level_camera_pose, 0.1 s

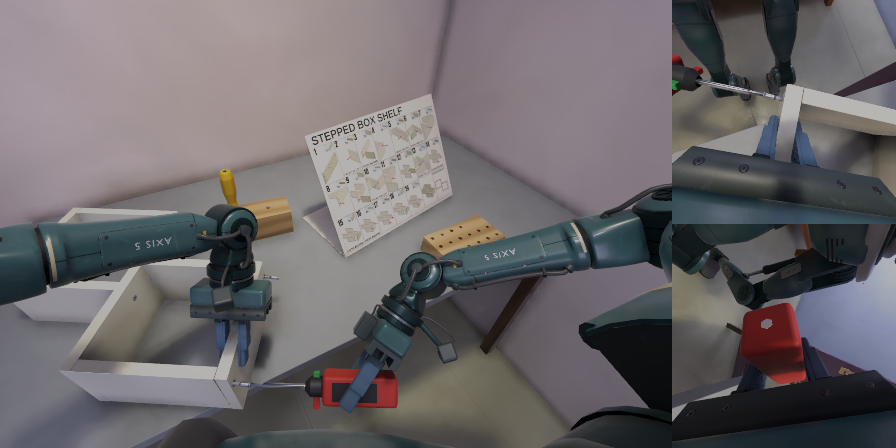R 19 498 177, -56 55 -62, -3 -76 -65, 42. L -161 486 229, -3 85 -52, -100 0 5, 18. Base. Head -22 42. Camera 579, 0 67 74, 100 0 0
R505624294444555438497424435042 L460622307497585448400500505018 B500500500 E500500

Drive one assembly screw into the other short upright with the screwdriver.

R504624294444555438496423436032 L462622307500585448400501503000
